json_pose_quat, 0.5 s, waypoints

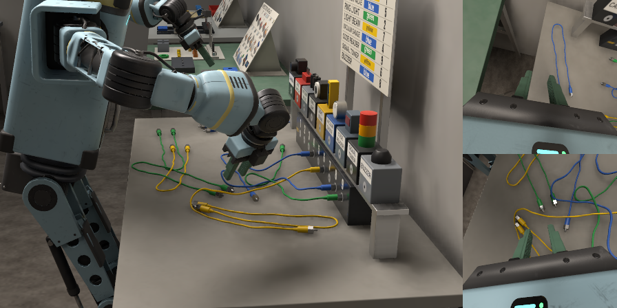R 381 -355 95, -30 47 -83, 84 54 0, 33. L 366 416 196, 56 1 -83, 2 -100 0, 33. Base. Camera 247 -1784 649, 8 94 -33, 100 -9 0
{"right": {"position": [0.381, -0.355, 0.095], "rotation": [0.254, -0.458, -0.840, -0.140], "gripper": 0.033}, "left": {"position": [0.366, 0.416, 0.196], "rotation": [0.002, -0.955, -0.009, -0.296], "gripper": 0.033}, "base": [0.000, 0.000, 0.000]}

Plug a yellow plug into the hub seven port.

{"right": {"position": [0.334, -0.352, 0.052], "rotation": [0.284, -0.185, -0.939, -0.054]}}
